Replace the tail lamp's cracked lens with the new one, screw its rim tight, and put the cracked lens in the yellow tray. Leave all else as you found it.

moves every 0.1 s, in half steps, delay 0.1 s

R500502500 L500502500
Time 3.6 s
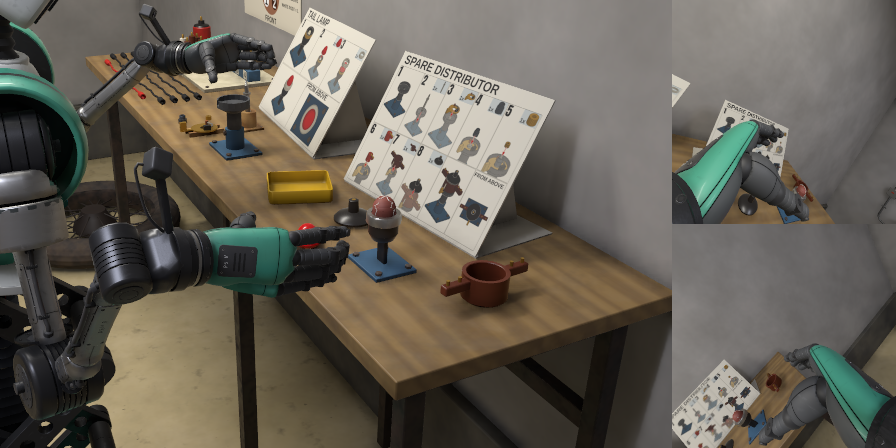C525 R489597459533520592594504465096t515488623i521606624m504606625r487607622l472604602e412654462 L457587610554516417418534454096t515512623i521394624m504394625r487393622l472396602e345641635

hold
Ri501500500r500489501l500498501
Ri502500500m501500500r500458494l502476507
Ri502500500m502500500r502437467l506446496
Rm502500500r503451448l507440468
Rl505463455
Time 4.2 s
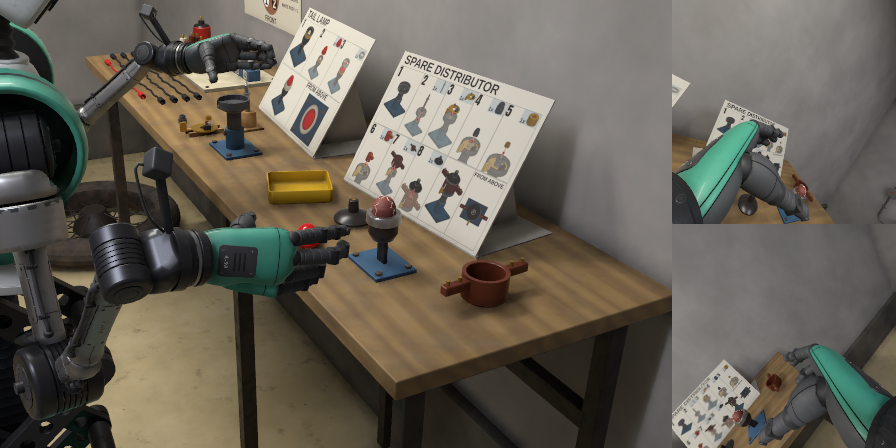C525 R489597459533520592594504465096t515488623i523605624m505606625r488560612l474575609e412654462 L458587610554516417418534454096t515512623i521394624m504394625r487393622l472396602e345641635

Rl501490466
hold
Rr500500498l500502495
Rr500501496l501501497 Lm500502500
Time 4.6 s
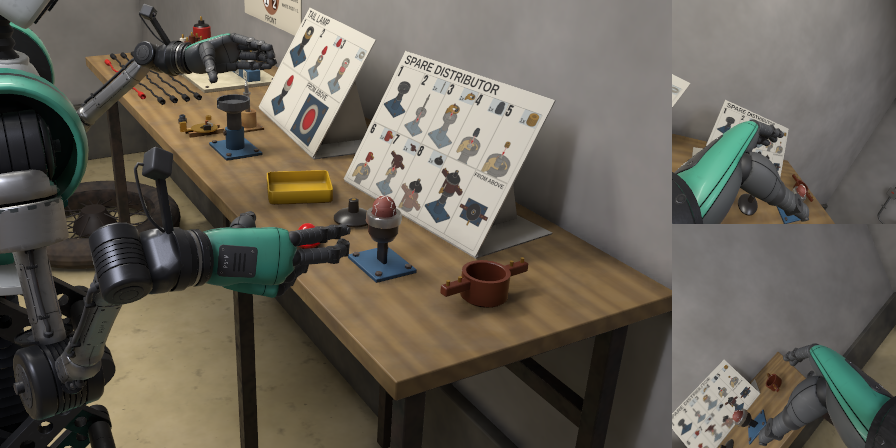C525 R489597459533520592594504465096t515488623i523606624m506606625r490539570l478538563e412654462 L458587610554516417418534454096t515512623i521394624m504394625r487393622l472396602e345641635

Rr500501496 Li498500500m500519499r500511501l500502501
Rr500500498l500500499 Li496500500m500544485r500542494l502524507
Rr500500499 Li495500500m502554462r502563467l506554496
Lm502539457r503549448l507560468
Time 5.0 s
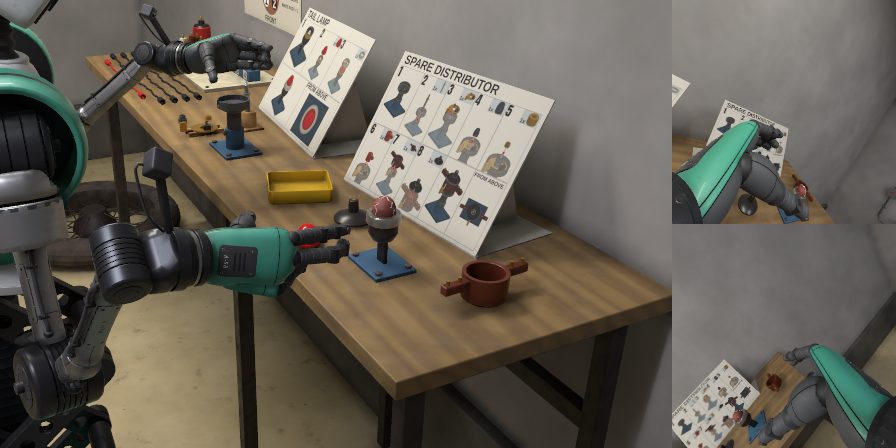C525 R489597459533520592594504465096t515488623i523606624m506606625r490540567l479539560e412654462 L458587610554516417418534454091t515512623i519395624m504418622r487411622l472403606e345641635

Li498500500m502516470l504537455
Ll501510466
Lm500501494l500500487
Lm500500496r500499495l501500495
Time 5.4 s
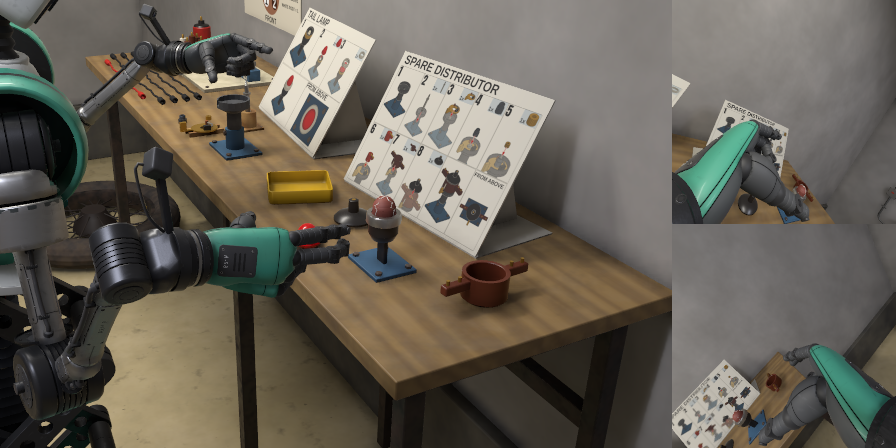C525 R489597459533520592594504465096t515488623i523606624m506606625r490540566l479539560e412654462 L457587610554516417418534454072t515512623i515395624m506456578r490460571l478462566e345641635

Ll501499497 B503500501
Lr500500498l501500498 B511499505
Lr500500499l500499499 B521498509
B529498511
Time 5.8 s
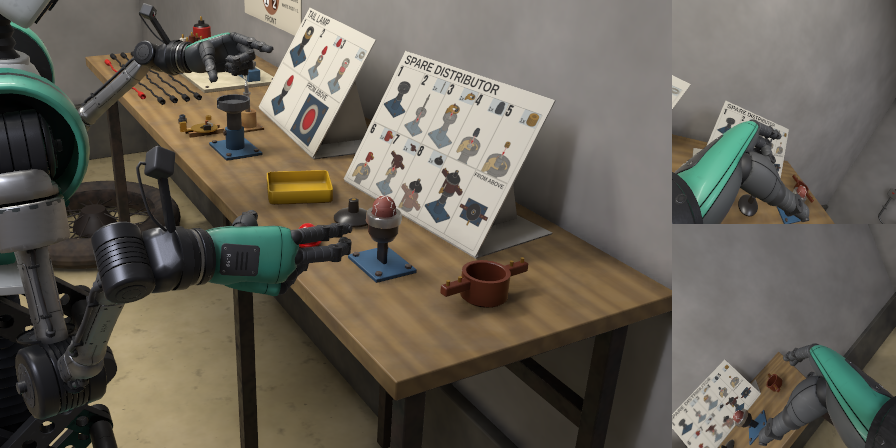C525 R490597460533520592594504466096t515488623i523606624m506606625r490540566l479539560e414654463 L458586611554516418419535453072t515512623i515394624m506456575r490460567l479462560e346641635

B533498513
B533498514
B529498513
B522498509
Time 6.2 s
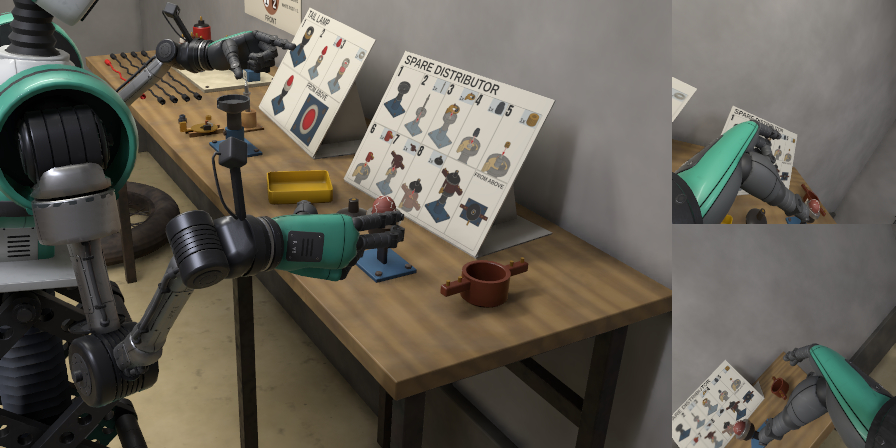C525 R507597470529520594595505469096t515488623i523606624m506606625r490540566l479539560e430654470 L469587620557516420420534450072t515512623i515394624m506456575r490460566l479461560e355641639

B513499505
hold
hold
hold
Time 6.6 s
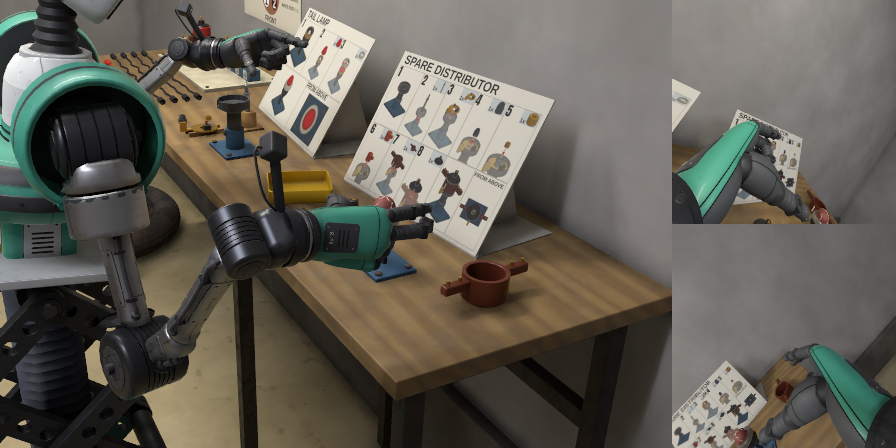C525 R514597475527520594596505471096t515488623i523606624m506606625r490540566l479539560e437654473 L473587624559516421421534449072t515512623i515394624m506456575r490460566l479461560e359641641

hold
hold
hold
hold
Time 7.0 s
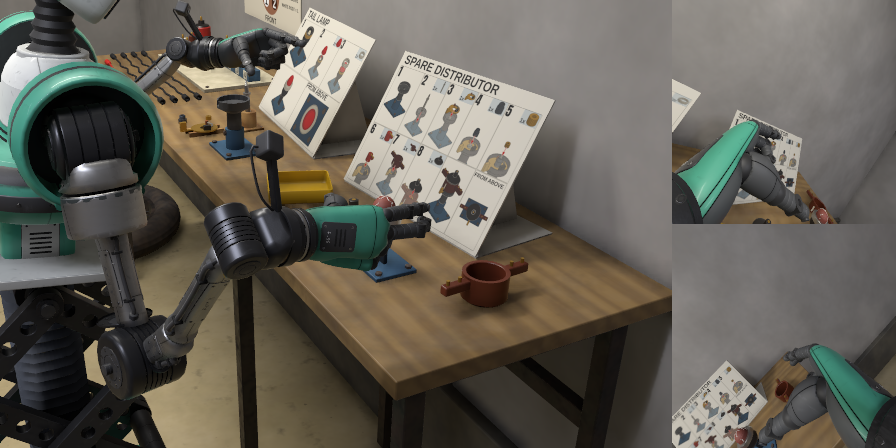C525 R513597475528520594596504471096t515488623i523606624m506606625r490540566l479539560e437654473 L473587624559516421421534449072t515512623i515394624m506456575r490460566l479461560e359641641

hold
R512500509496500501500 L503504497501498502500
R529498521492500503500t500501500m500499500 L511508494502496506500
R539496539486500503500 L519510493503496509500t500495502i500505502m500500499l500500499
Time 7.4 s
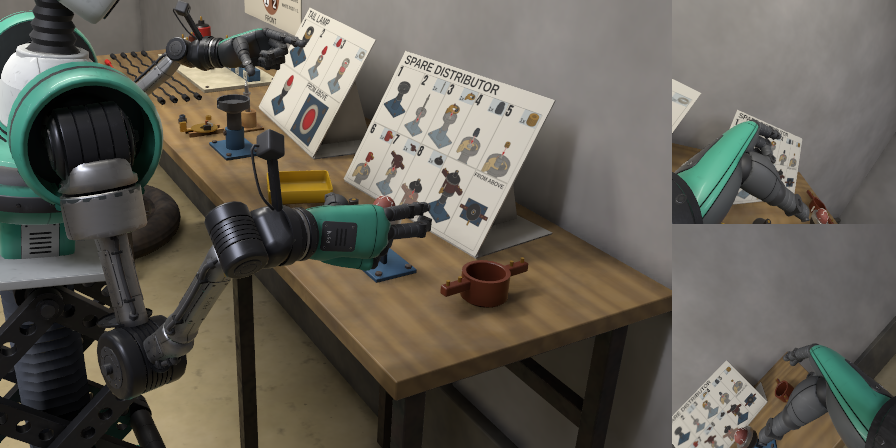C525 R514597475527521594596504471096t515488623i523606624m506606625r490540566l479539560e437653473 L473587623559517421421534448072t515512623i515394624m506456575r490460566l479461560e359641642

R543496555479500506500t500502501i500499501m500498500 L524512489504494511500t500498501i500502501
R546498575473500508500 L529516487505492515500t500493502i500506502
R547500589467502510500i500497501m500498500 L533518484506490517500t500498501i500502501
R541504596464502511500t500501500 L534518483507490519500t500494501i500505501r500500499
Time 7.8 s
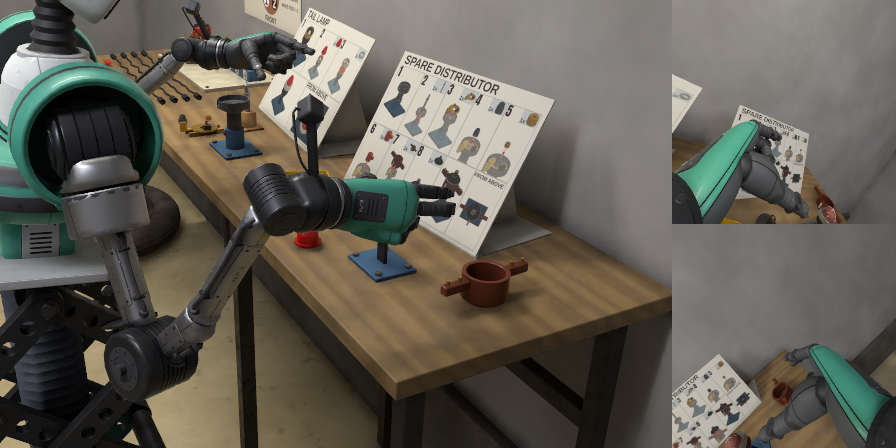C525 R524596487526536590596504471096t515490624i523604625m506605625r490540566l479539560e442650467 L478589621561524424421529446067t515509624i515398625m506456574r490460566l479461559e362638645

R533506599461500510500t500502501i501499500m500498500 L534518482507490519500t500500499i500499500m500500501r500501500l500500501
R523510600459500510500 L531518480507488519500t500497501i500501500m500501500r499500500
R515514601459500510500t500502500m500498500 L527520480507488519500t500489502i500508501m500500498r500500498l500500498
R504516600457500511500t500504501i500504499 L524520479507488521500t500499500i500499499m501500500r500500501l501500500
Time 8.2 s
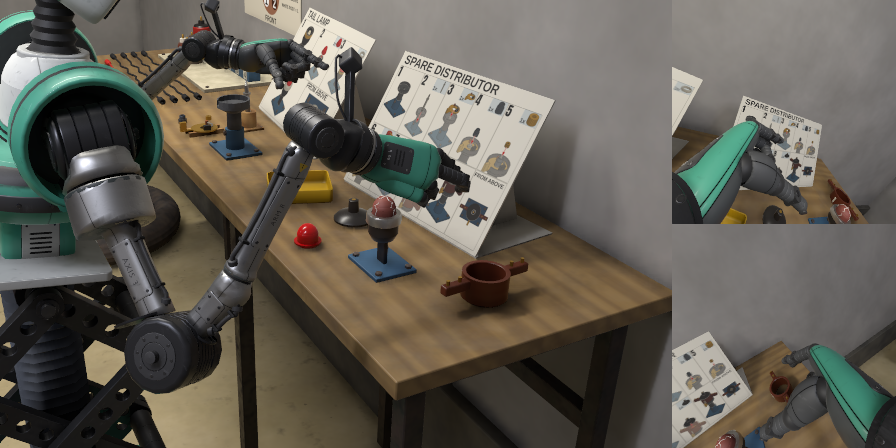C525 R531598508521562576595504470094t515492624i524598627m506603625r490540566l479539560e453639458 L486594618562536430422520441060t515505625i515404627m506456574r490460566l478461560e371636648

R497520597456500514500t500509502i500502500m500496501r500500498l500500498 L521520475507488521500t500497501i499500500m500500499r500500499l501500499
R490524591456502514500t500501500i500501499m500498500r499500500l501500500 L516520473507490521500t499507498i499488497m500500501r500500501l500500501
R485526584457502511500t500504501i500501500m500498500r500500499 L511520471507490521500t500501499i500493498
R481526583455500512500t500498499i500500499m500499500r500500501l500500501 L506520470507488521500i500495498m500500501l500500501
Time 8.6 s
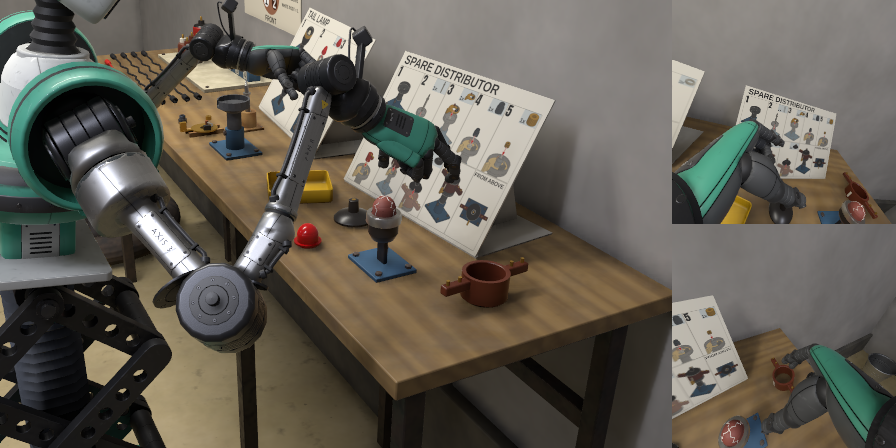C525 R531604528514585551595503469087t515498625i524599626m506599626r490540565l479539559e470620455 L490598613561549438425511435054t515501626i515408627m506457573r490460565l479461559e381635648

R475528583453498512500t500502500i500499500m500498500e575452590 L501520468507488519500t500498499i500499498
R473526573459498510500t500510501i500494501m500494500r500500498l500500498e561424563 L498518471506490517500t500497499i500502498
R473524556465500510500t500500499i500498500m500498500r500501500l501500500e547400536 L495514474505492515500t500499500i500502499
R478522540471500508500t500501500m500499500r500501500e534400528 L494512477505494513500t500485500i500509501m500500498r500500499l500500499
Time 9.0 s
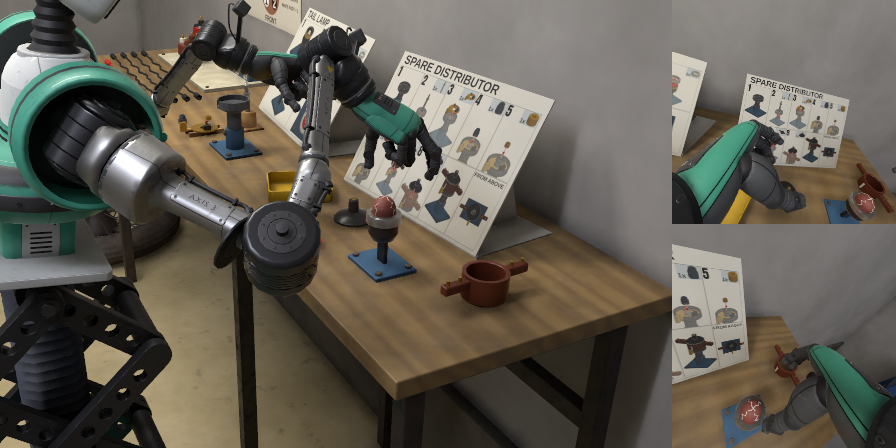C525 R526610544506598521595501468082t515500625i524598626m506596626r490540566l479539559e486607470 L491603606558560445430504429053t515500624i515407626m506457574r490460566l479461560e390633647

R484518531475500507500t500506500i500497500m500496500r500500498l500500498e523414528 L495508481503496509500t500498500i500501500m500500501r500500501l501500500
R487516524481500507500t500498500i500502500m501500500r500500501l500500501e515440529 L497508486503498508500t500495500i500504500m500500499r500500499l500500499
R492510513489500504500t500495499i500501499m500502500l500500501e508464516 L499506492502498506500t500505500i500497499m500500501r500500501l500500501
R496506506i500501499r500500502e503482508
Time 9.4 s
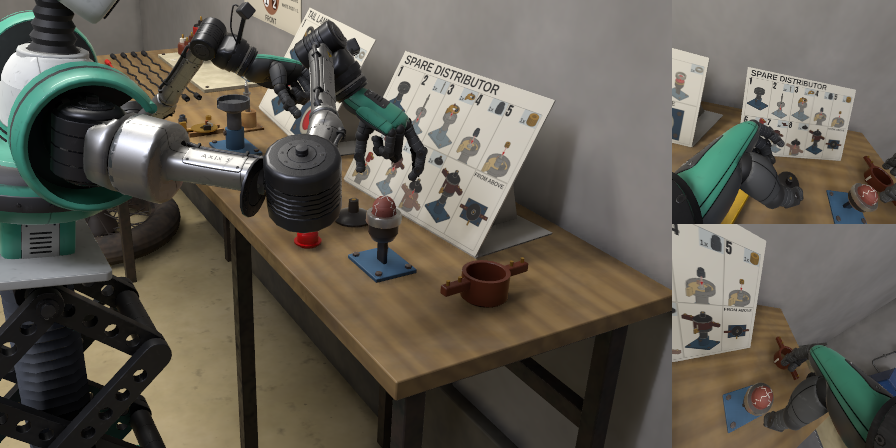C525 R522613551501600502594500467075t515504626i524595626m506593626r490540564l479539558e491590477 L490604602555566449432501427045t515494625i515411626m506457574r490460566l479461559e395631646

L499502498
R498502501
hold
hold
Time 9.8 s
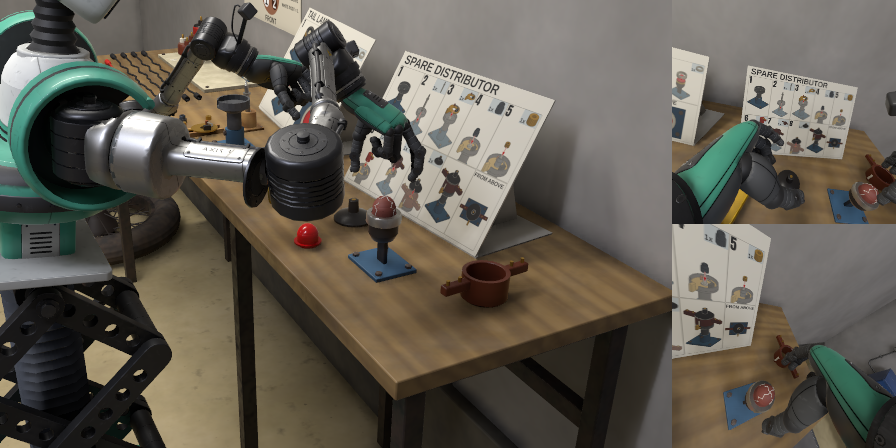C525 R521614552500600500595500467084t515498624i524596625m506596626r490540566l479539560e492588478 L490605602555567450432500426049t515496625i515410625m506457574r490460566l478461560e396631646

hold
hold
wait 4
R502518499498500501500i500499500e499494498
R501534497t500506501i500497501m500497500r500500499l500500499e498490494
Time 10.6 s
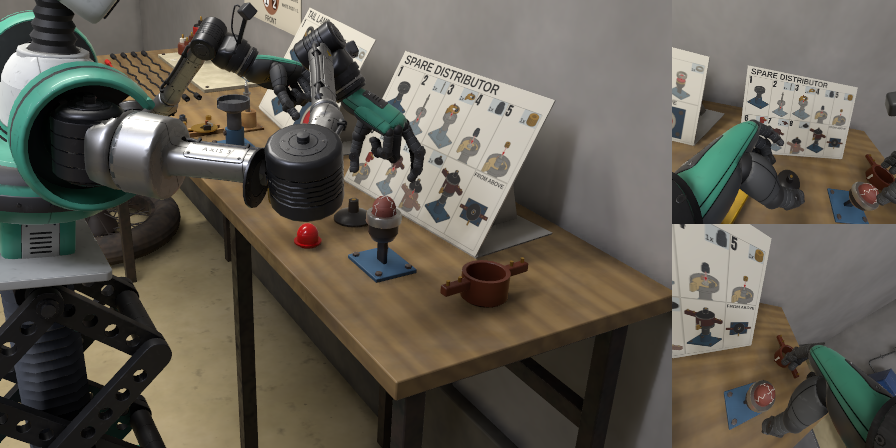C525 R521614552500600500595500468084t515498624i524596625m506596626r490540566l479539560e492588478 L490605602555567450432500426049t515497625i515409625m506457574r490460566l478461560e396631646

R501546497t500502500i500498500m500498500r499500500l500499500e497490486
R502554499t500504500i500498500r500500499l501500500e498496488
R502560499t500515500i500492500m500493499r500500498l500500498e498506494
R502560499t500502500i500497500m500495500r500500501l500501500 L500502500
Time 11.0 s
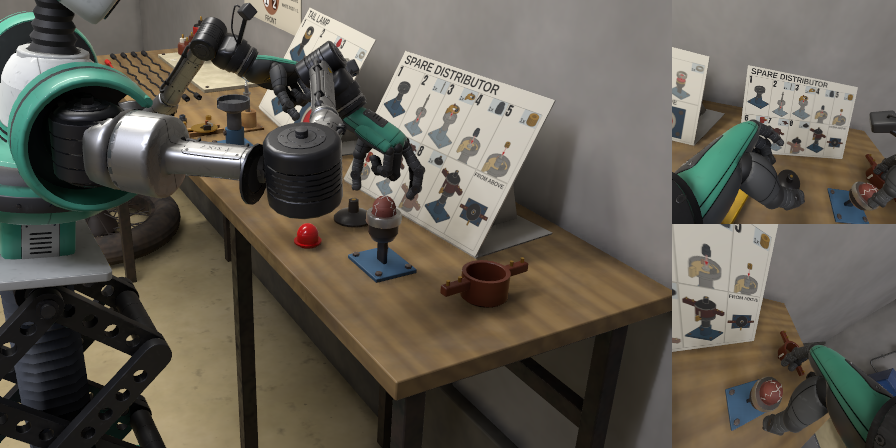C525 R522623552500600499595500468078t515501625i524593626m506594626r490540566l479539560e491586476 L490605602555567450432500426049t515497625i515409625m506457574r490460566l478461560e396631646

R500550500t500501500m500498500r500500501
R500536500t500495499i500501499m501500500l500500501
R500520500
Ri500499500
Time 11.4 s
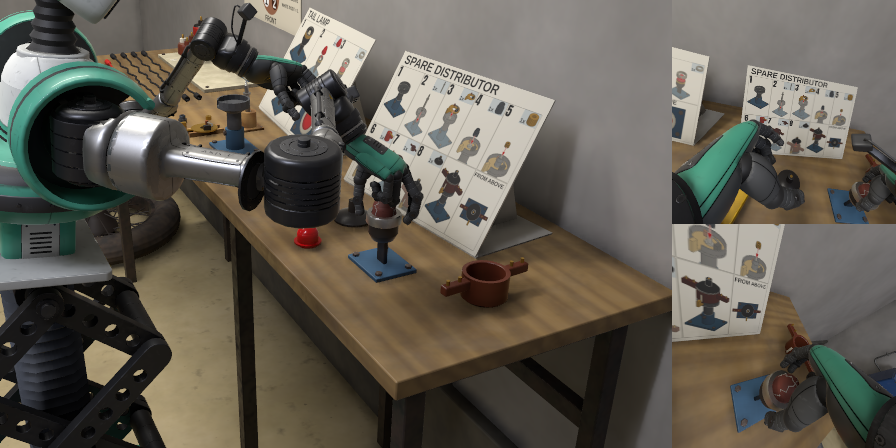C525 R522633552500600499595500467069t515506625i524590625m506590625r490540566l479540559e491590475 L490605602555567450432500426049t515497625i515409625m506457574r490460566l478461560e395631646

hold
Rt500504500i500495500m499497500
Rt500509500i500490500m499492500
Rt500513500i500487500m500488500
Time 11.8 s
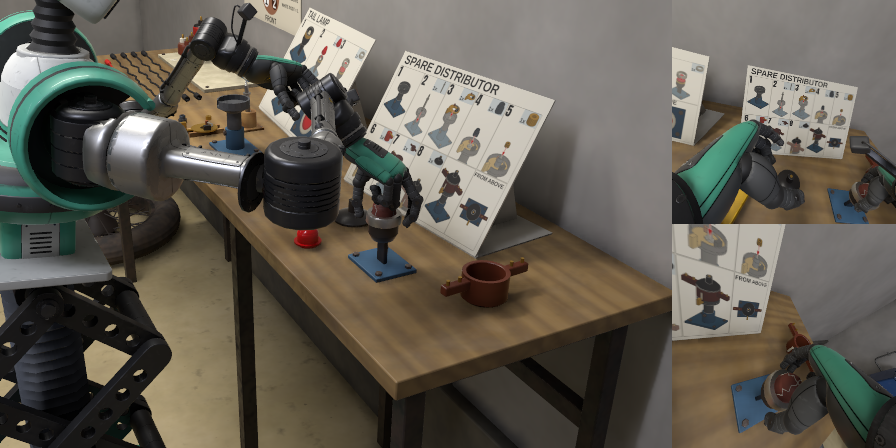C525 R522634552500600500595500467066t515507624i524586625m506587625r490540566l478539559e491590475 L490605602555567450432500426049t515497625i515409625m506457574r490460566l478461560e395631646

Rt500512500i500489500m500488500
R497502499501498502500t500505500i500498500m500498500
Rt501520497i499492499m500492498r500500497l501500498
R496502501500500500500t502534492i498484497m500485495
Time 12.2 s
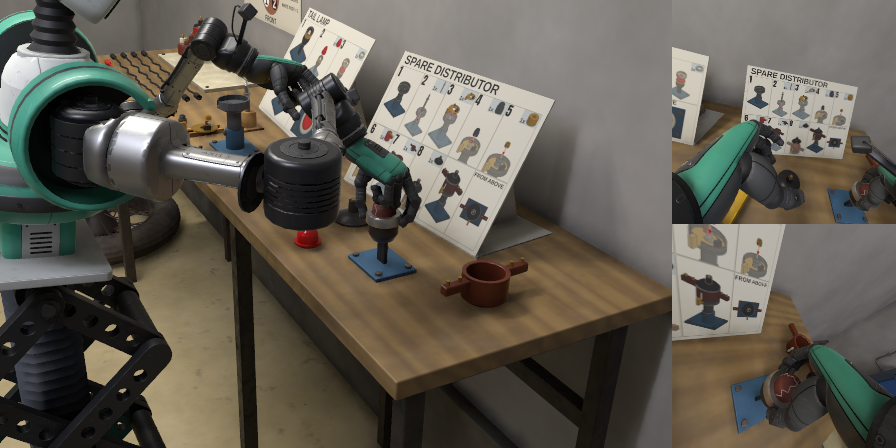C525 R522634551500600500595500468054t516512624i524580626m506582626r490540566l478539559e491590475 L490605602555567450432500426049t515497625i515409625m506457574r490460566l478461560e396631646

R498502501t502537490i498481497m499482495r500500497l501500497
Rt502538489i498478496m499479494r500500497
Rr500500497l501500498
Ri498478496r500500497l500500498
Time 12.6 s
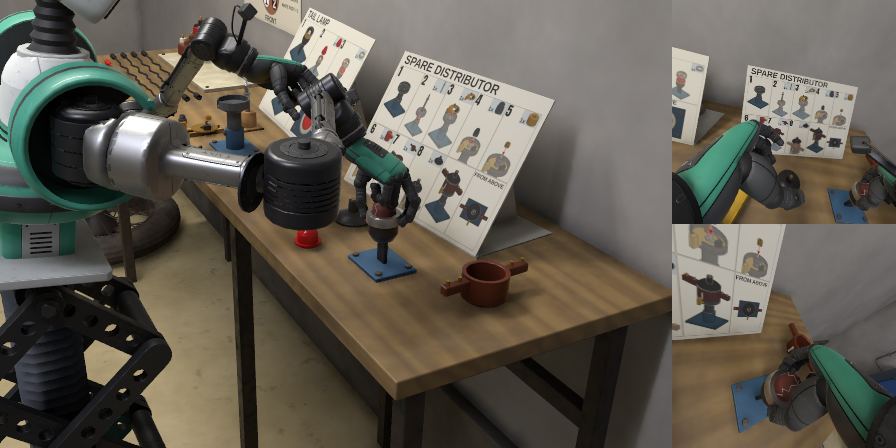C525 R522634552500600500595500468051t516515624i524580625m506581625r490540562l479539556e491590475 L490605602555567450432500426049t515497625i515409625m506457574r490460566l478461560e395631646

Rr500500497l500500498
hold
R499502498500498500500r500501497l500501498
R499502498500490500500
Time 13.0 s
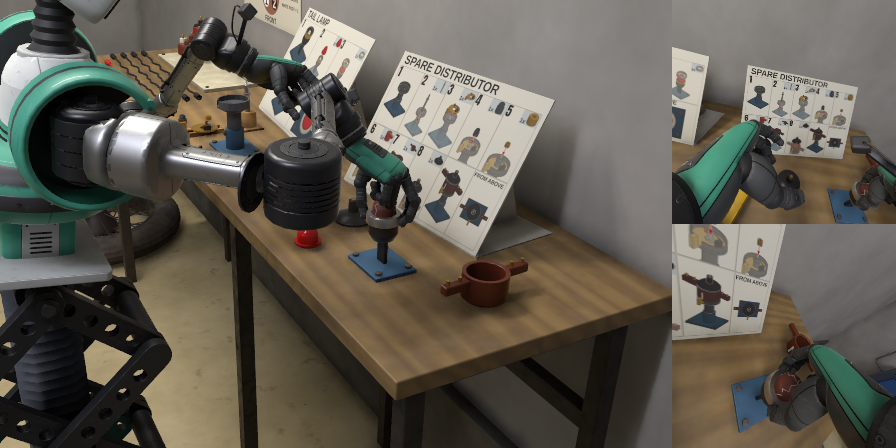C525 R522634552500600500595500468051t516515624i524580625m506581625r490540559l479539554e491590475 L490605602555567450432500426049t515497625i515409625m506457574r490460566l478461560e395631646

R499502498500480500500
R499502498500472500500r499501499l500501499
R499502498500466500500
R499502498500462500500
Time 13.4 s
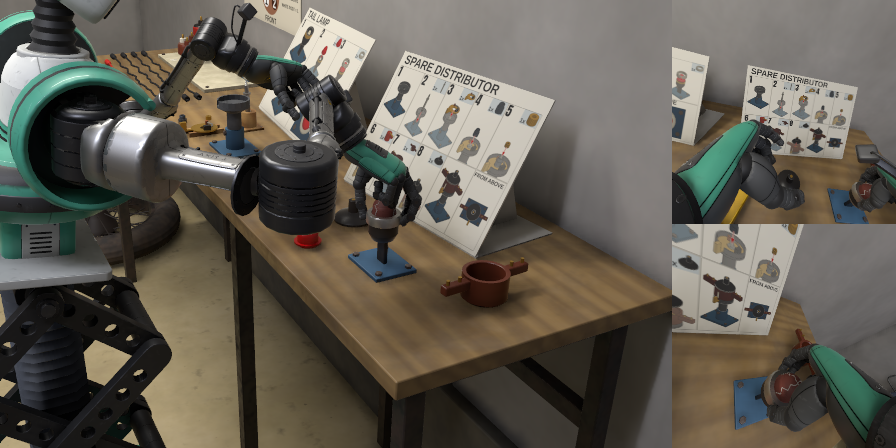C525 R522634552500600500599500484051t516515624i524580625m506581625r490541557l478541552e490590471 L490605602555567450432500426049t515497625i515409625m506457574r490460566l478461560e395631646

R501502497500458500500t501538489r500502499l500501499
R501502497500434500500
R499504498501410502500e463490433
R501504497500398500500
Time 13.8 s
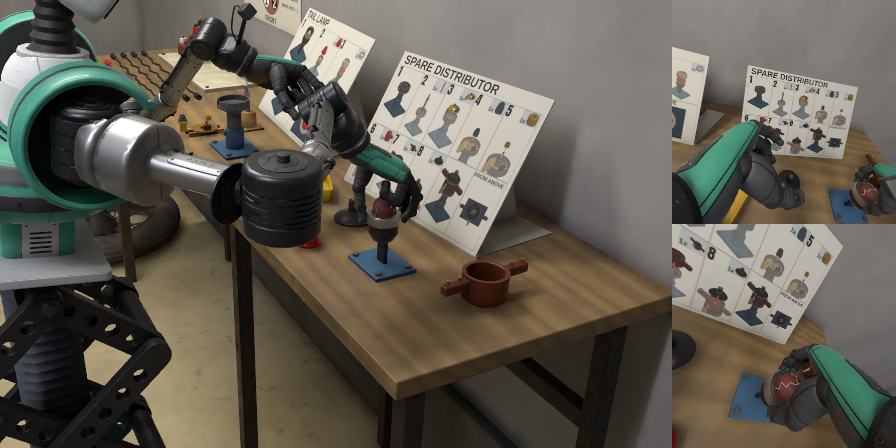C525 R522634551500600499597501526051t516514624i524579625m506581625r490543556l478542551e486590462 L490605602555567450432500426049t515497625i515409625m506457574r490460566l478461560e395631646

R501504497500396500500
R504504499500400500500
R504504499501404502500
R506504498501406502500
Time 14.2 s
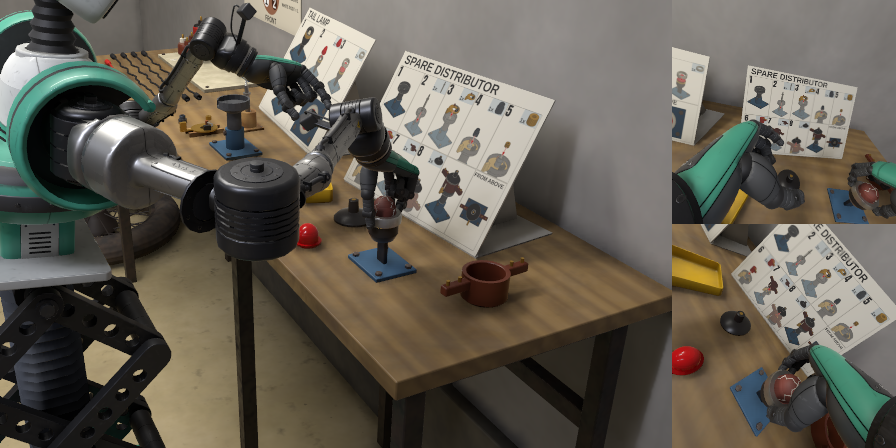C525 R521634551500600498552501585051t516514625i524579625m506580625r490543556l478542551e480589453 L490605602555567450432500426049t515497625i515409625m506457574r490460566l478461560e395631646

R506504500501404502500t501540488i498480496m500482495
R506504500501402502500e528508541
R507504502501398502500
R508504504500396500500
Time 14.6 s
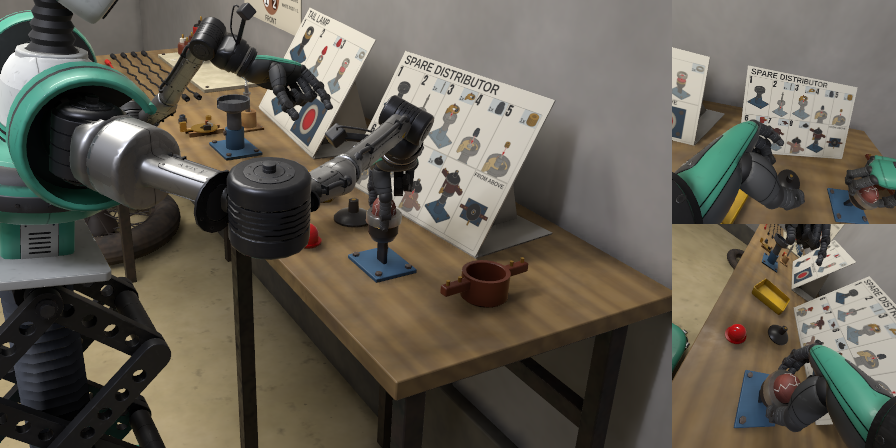C525 R521634551500600499483501598051t517514625i524579625m506580625r490543556l478542551e483590457 L490605602555567450432500426049t515497625i515409625m506457574r490460566l478461560e395631646

R506504504500396500500e540504588
R506504504498396501500
R506504504498394501500
R505504507498394501500t498539488
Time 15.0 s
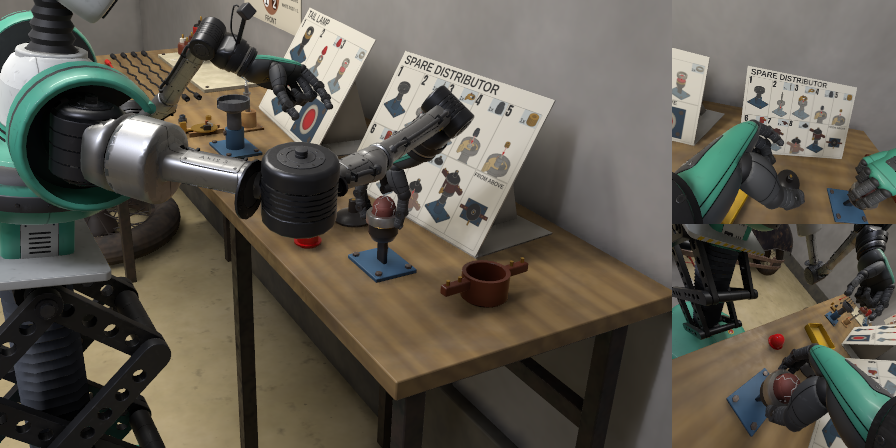C525 R522634550501600500418500558051t517514625i524579625m506580625r490543556l478542551e490592474 L490605602555567450432500426049t515497625i515409625m506457574r490460566l478461560e395631646

R505502507498396501500e516482598
R505502507498412501500t497535490i498481496m500484496e508472576
R503502508498434501500t496532492i498483497m500485497e504462554
R502502506497460499500t496529493m500485497e500466530
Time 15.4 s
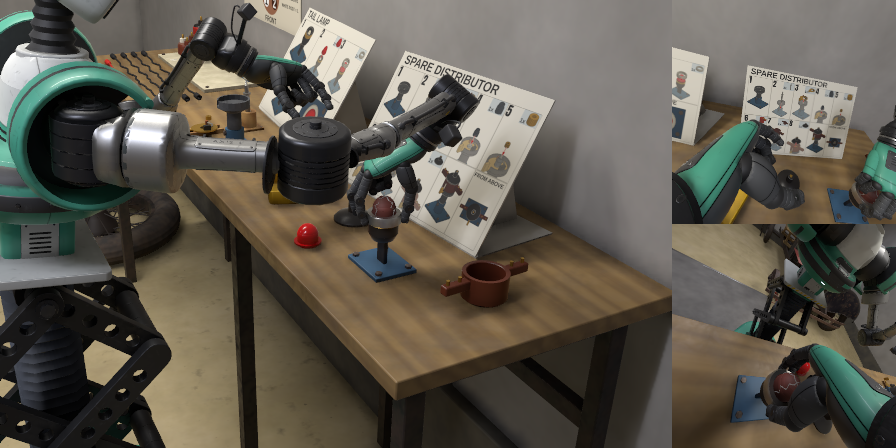C525 R522634550500600501400500492051t517514624i524580625m506581625r490543556l478542551e494589493 L490605602555567450432500426049t515497625i515409625m506457574r490460566l478461560e395631646

Rt496528493i498484497m500486497
Rt497527494i498484498
hold
R501502502500500500500t499529494m499485497
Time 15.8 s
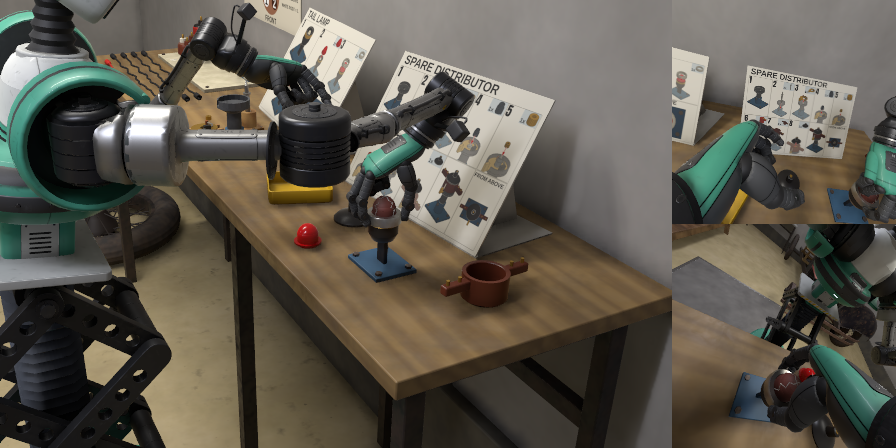C525 R522634550500600500402500481052t515514624i524580625m507581625r490543556l478542551e494585497 L490605602555567450432500426049t515497625i515409625m506457574r490460566l478461560e395631646

hold
hold
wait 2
R500502500500500500500
Rt501529493i498484497
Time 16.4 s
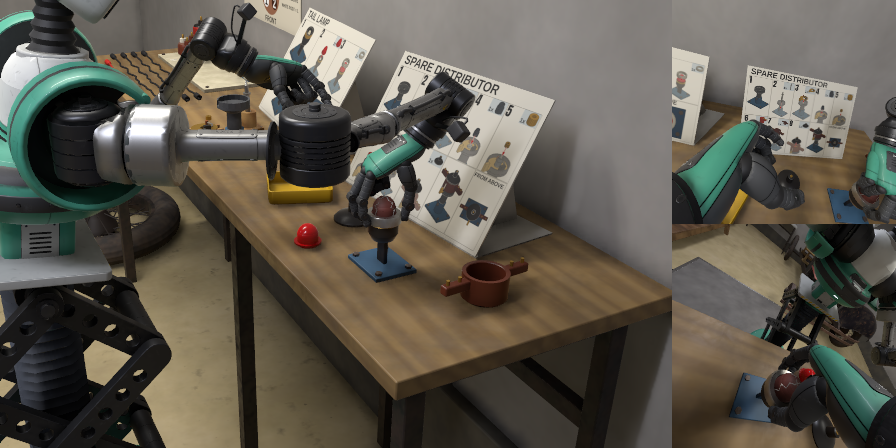C525 R522634550500600500402500481052t514514624i524579625m506581625r490543556l478542551e494585496 L490605602555567450432500426049t515497625i515409625m506457574r490460566l478461560e395631646

hold
Rt503529493
R500502500
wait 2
Rt504530494
Rt503523496i498488498m500488498
Rt501508500i499496500m500496500
Rt500499500i500501500m500501500
Rt500499500i500501500m500501500
Rt500499500i500502500m500502500
Rt500498500i500502500m500502500
Rt500494500i500505500m500505500r500499501l500499501
Rt501495500i500506500m500506500r500499502l500500503
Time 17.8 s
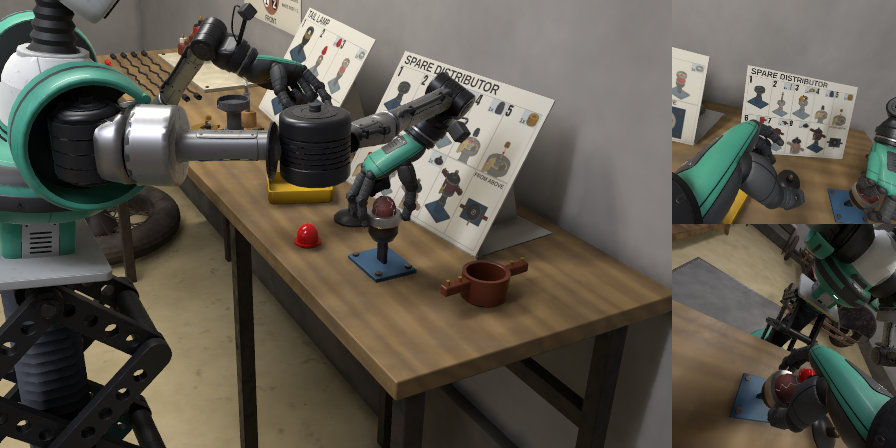C525 R522634550500600500402500481058t513510624i524582625m506585625r490543556l478542551e494585496 L490605602555567450432500426049t515497625i515409625m506457574r490460566l478461560e395631646

Rt502497500i500503500m500503500r500498506l500499504
Rm500499500r500499504l501498506
R498502501500502500500t501500500r500499507
R499502504502516499500l500500502
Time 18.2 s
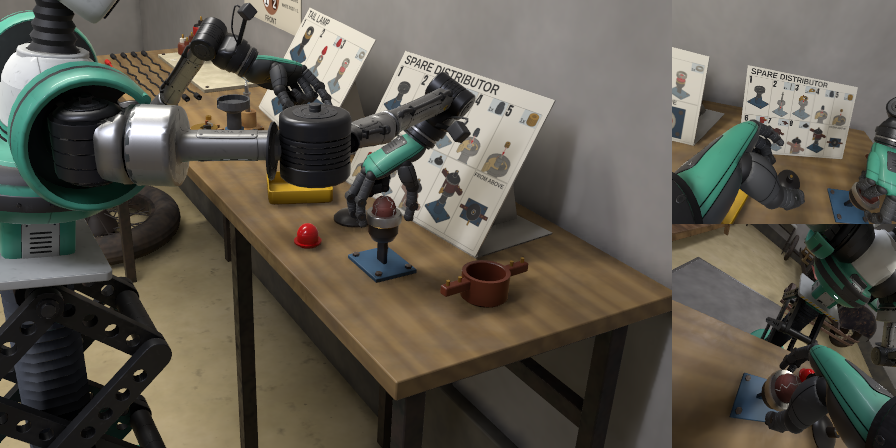C525 R522634550500600500402500481066t515506624i524587625m506588626r490541561l478540557e494585496 L490605602555567450432500426049t515497625i515409625m506457574r490460566l478461560e395631646

R498502507501536497500r500499503l500500502
R499504504499566498500r500500501
R498504501502594499500r500500501e491504421
R499502498502608499500l501499501
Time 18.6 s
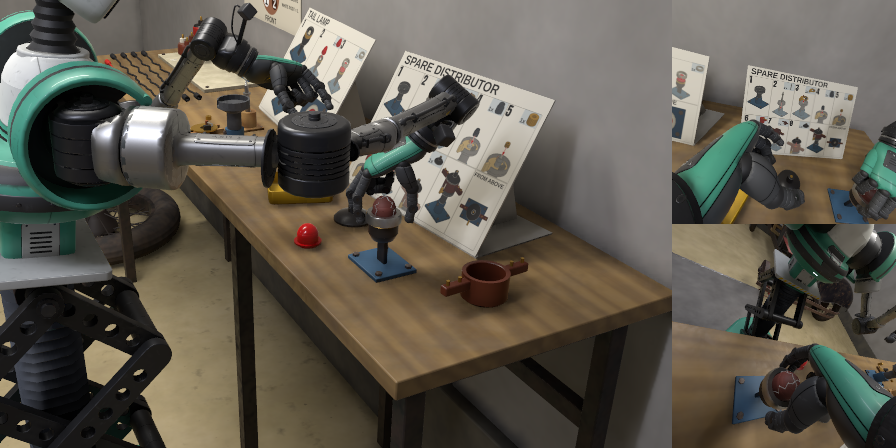C525 R522634551501600500402501518066t515506624i524586625m506587626r490540565l478540559e494587491 L490605602555567450432500426049t515497625i515409625m506457574r490460566l478461560e395631646

R499500498502610499500t500501500
R497502499504610499500e467496395
R497502499504610499500
R498502501504610499500
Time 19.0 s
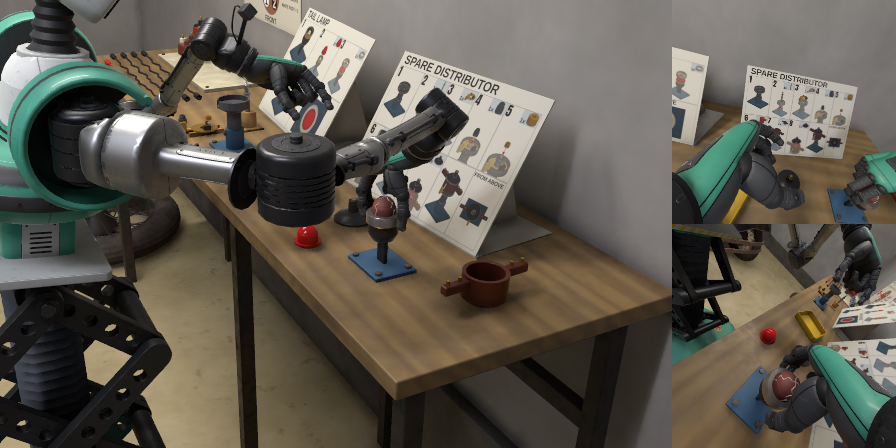C525 R522634551501600499446502584065t515507624i524586625m506587626r490540566l479539560e489587470 L490605602555567450432500426049t515497625i515409625m506457574r490460566l478461560e395631646

R498500501504608499500
R498500501504602499500e463484443
R498500501502594499500
R498500501501590497500
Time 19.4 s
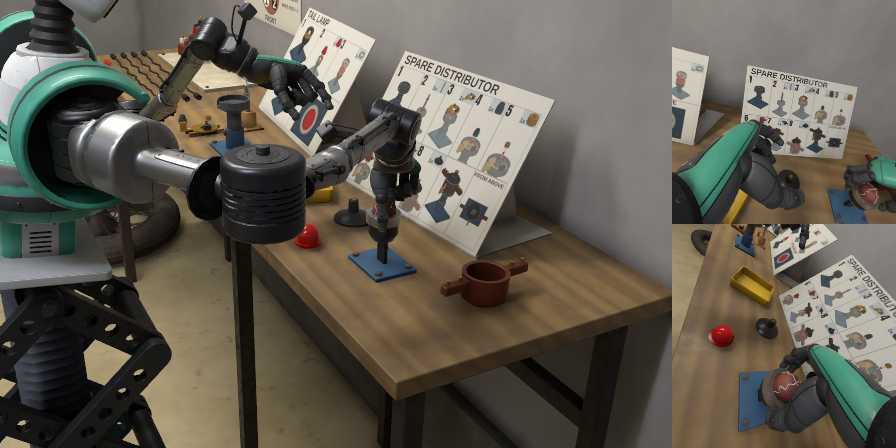C525 R522634551500600499522501598065t515507624i524586625m506587626r490540566l479539560e481585454 L490605602555567450432500426049t515497625i515409625m506457574r490460566l478461560e395631646

R498504501501590497500
R501502502501594497500
R501500502499600498500e523490530
R501500502499606498500
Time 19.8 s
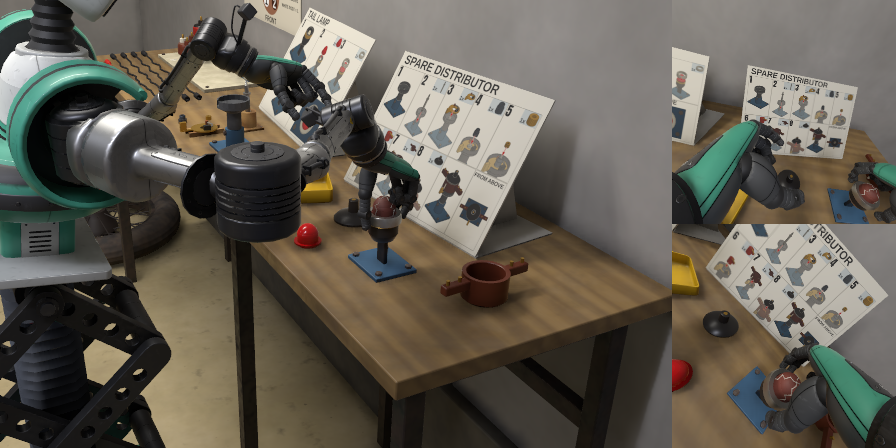C525 R522634551499600500579501561065t515507624i524586625m506587626r490540566l479539560e480584453 L490605602555567450432500426049t515497625i515409625m506457574r490460566l478461560e395631646

R503500501499610496500
R503498501499610496500e544484593
R500502500497610499500
R499500498497602499500t500504500i500496500m500496500
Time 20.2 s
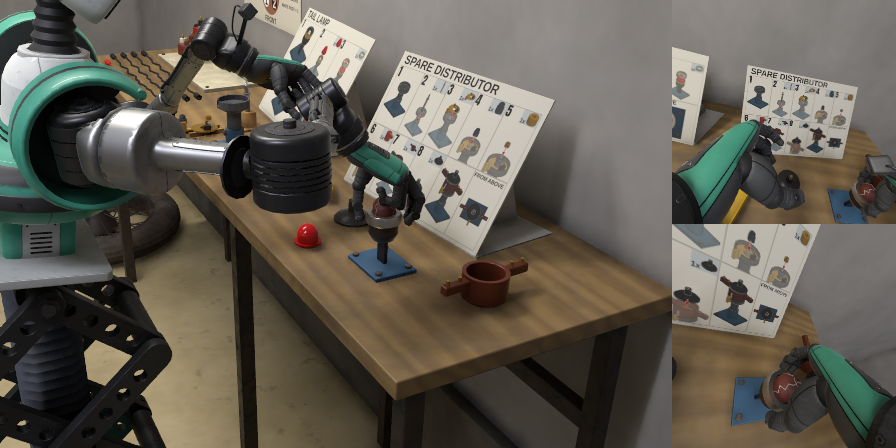C525 R522634551500600501599501484065t515507624i524586625m506587626r490540566l479539560e488582467 L490605602555567450432500426049t515497625i515409625m506457574r490460566l478461560e396631646

R499504498496580499500t500509500i500491500m500490500e521490577
R500502500497548499500t500505500i499498500m500497500e511478547
R500500500497506499500t501518498i499493499m500493498r500500497l500501498
R499500498498466501500t503532493i499487498m499487496l501500497
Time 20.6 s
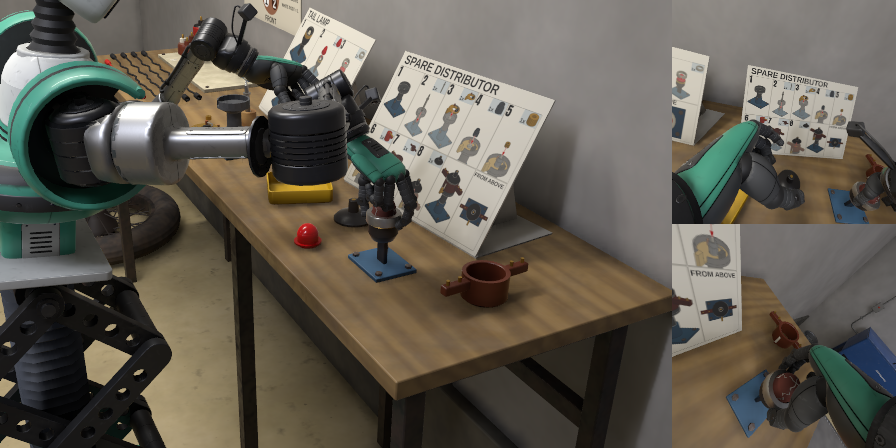C525 R522634551500600500580500440056t514511624i524582626m506582626r490540566l479539560e492579482 L490605602555567450432500426049t515497625i515409625m506457574r490460566l478461560e395631646

R501500497499428503500t504538490i499482497m499482495r500500497l501500497e483492440
R499500498499402503500r500500497l501500497
R499500498500392500500t503539489i498480497m500480495r500500497
R499502498500388500500t502536490i498481497m500481495r500500497l500500498
